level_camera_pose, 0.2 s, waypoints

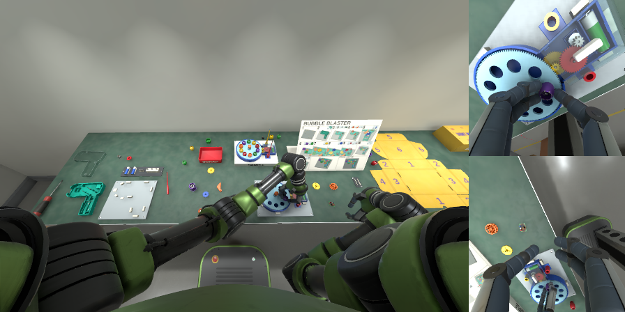R 480 651 191, 0 100 0, -34 0 -94, 24, tips 0 -21 145, 12 20 146, -12 20 146. L 261 761 285, -13 99 -7, 70 4 -71, 18, tips 0 19 146, 12 -16 147, -12 -15 147. Base. Head 0 54. Camera 1565, 0 81 58, 100 0 0
R620663298500600500466500406024t500500500i500500500m500500500 L565690321487599493570504429018t500500500i500500500m500500500 B500500500 E500500

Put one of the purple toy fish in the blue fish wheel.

R620663298500600500468500405024t500499500 L565690321486599493570504429003t500495498i500504499m500502499 B500501500
